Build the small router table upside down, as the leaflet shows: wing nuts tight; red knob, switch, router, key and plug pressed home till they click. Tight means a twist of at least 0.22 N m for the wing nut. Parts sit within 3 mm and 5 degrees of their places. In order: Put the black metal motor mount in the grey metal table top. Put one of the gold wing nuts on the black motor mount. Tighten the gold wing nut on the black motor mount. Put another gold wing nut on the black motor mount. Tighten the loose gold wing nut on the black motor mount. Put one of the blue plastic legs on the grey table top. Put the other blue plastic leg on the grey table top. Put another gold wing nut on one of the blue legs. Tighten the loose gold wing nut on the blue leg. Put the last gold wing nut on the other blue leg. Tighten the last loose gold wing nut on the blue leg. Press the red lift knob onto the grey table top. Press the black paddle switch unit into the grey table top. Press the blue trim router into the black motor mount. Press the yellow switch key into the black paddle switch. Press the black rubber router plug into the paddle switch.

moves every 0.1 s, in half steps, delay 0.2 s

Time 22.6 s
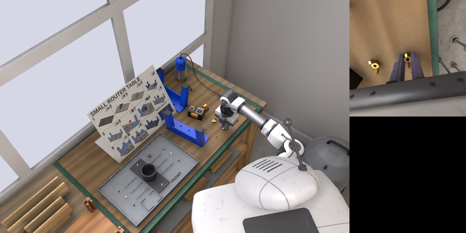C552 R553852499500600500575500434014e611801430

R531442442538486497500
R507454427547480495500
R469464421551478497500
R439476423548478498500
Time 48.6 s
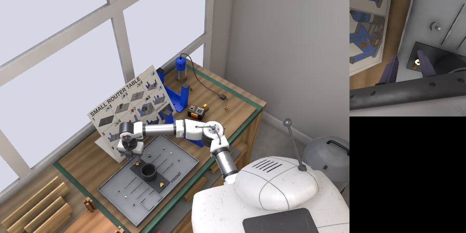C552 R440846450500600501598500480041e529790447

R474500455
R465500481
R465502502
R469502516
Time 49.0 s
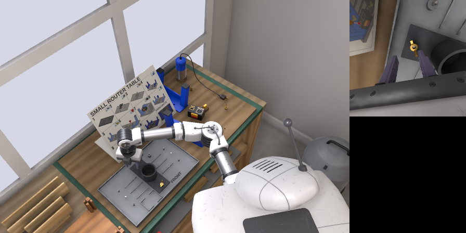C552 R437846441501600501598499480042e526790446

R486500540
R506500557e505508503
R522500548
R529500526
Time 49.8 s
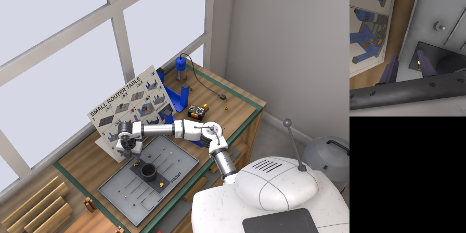C552 R440846450500600501598500480041e530791447

R486500450
R474502464
R465502489
R462502507
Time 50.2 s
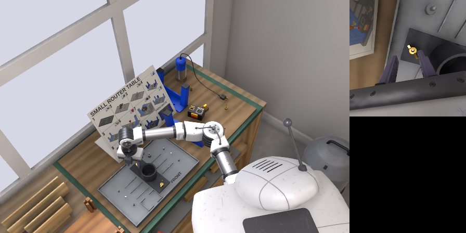C552 R438846442501600501598500480042e528791446

R474500527
R491500543
R509500548
R521500542
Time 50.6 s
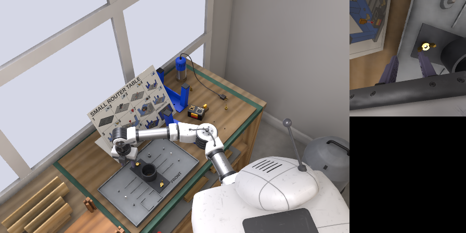C552 R433846446501600500598499480042e523791445

R534500522
R540500501
R532500478
R515500463
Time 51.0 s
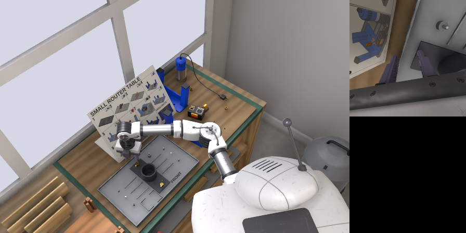C552 R438847451500600500598500480041e527791446

R495500453
R483502450
R469500468
R461500493
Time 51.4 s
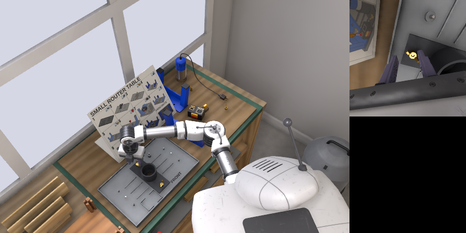C552 R440847443501600501598500480042e529791447

R466500514
R478500529
R496502546
R513502552
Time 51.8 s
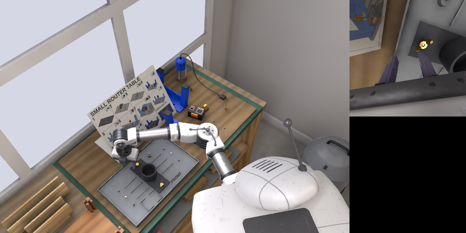C552 R433847444501600500598499480042e523790445

R527500539
R536500514e536510512
R533500493e533506510
R527500483500494500500e523502508
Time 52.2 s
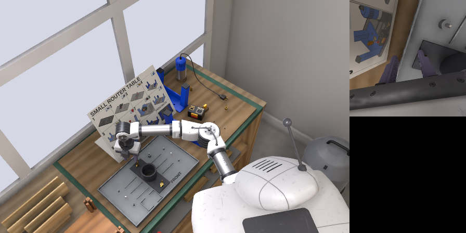C552 R437847451501600500598500480041e525791446

R521500477501458498500
R517502477501420498500
R512506481500400500500
R510510485498394499500
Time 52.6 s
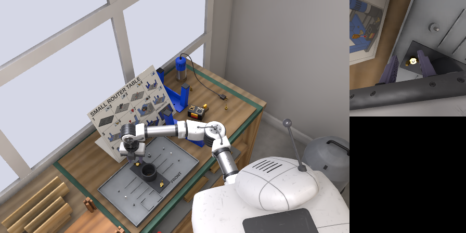C552 R442847448501600501600499501042e531792448

R505510491498394499500
R502510496500402500460
R500506500500430500460
R500502500500458500460
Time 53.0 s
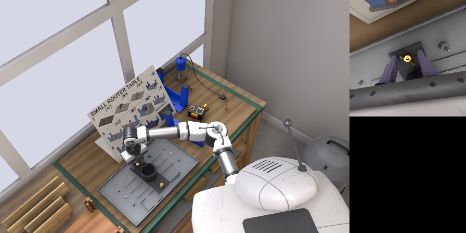C552 R444849445501600500571499570042e533793448

R500500500500482500465
hold
R499500502500500500500
hold
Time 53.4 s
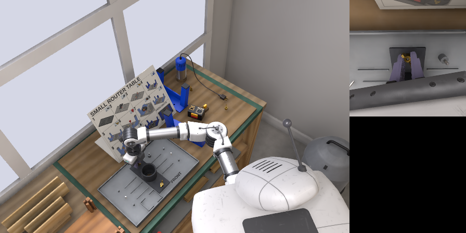C552 R444849445501600500549499587013e533793448

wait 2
R499500502500546500500
R499500502500592500500
R499500502500612500500e500500500
R499500502500614500500
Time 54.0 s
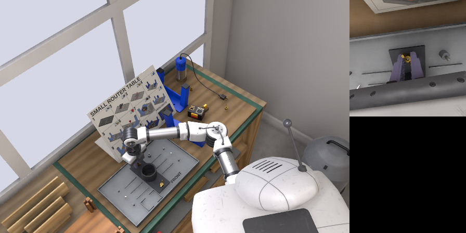C552 R444849445501600500574499567013e533793448

R499500502500614500500
R499500502500614500500e500500500
R499500502500614500500
R501500503500606500500
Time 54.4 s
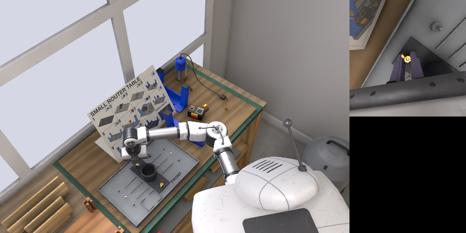C552 R444849445501600500600499501013e533793448

R501500503500568500500
R501500503500528500500
hold
hold
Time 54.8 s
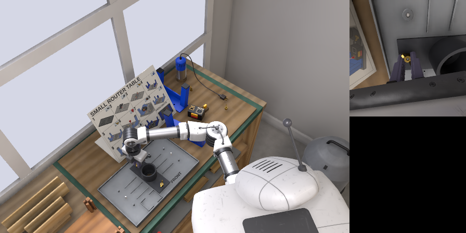C552 R444849445500600500584500445013e533792448

R499500502501504498517
hold
hold
hold
hold
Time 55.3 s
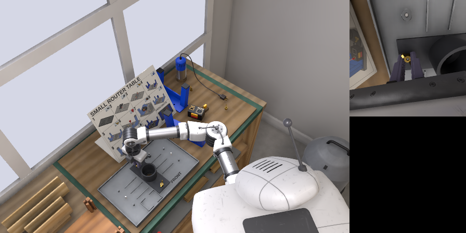C552 R444849445501600500583499444026e533792448

hold
R502470501503498504500
R502440501507494508500
R509422505518484518500e546468506
